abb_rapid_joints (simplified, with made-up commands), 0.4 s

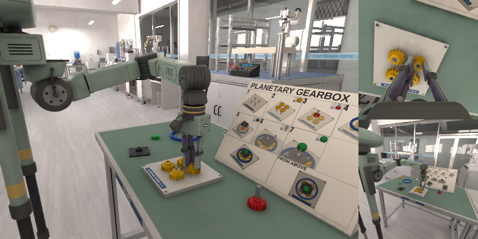R joints -10 103 91 107 78 85 67, 569 -336 50, 0 0 -100, 27 -96 0, 20. Torso joints 618. Base. Camera 233 -858 354, 47 84 -27, 87 -49 0
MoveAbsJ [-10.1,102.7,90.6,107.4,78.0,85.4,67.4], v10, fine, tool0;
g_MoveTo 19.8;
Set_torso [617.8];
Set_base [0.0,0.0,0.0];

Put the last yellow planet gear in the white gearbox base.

MoveAbsJ [-10.0,102.5,90.9,107.5,78.3,85.1,67.3], v10, fine, tool0;
g_MoveTo 34.0;
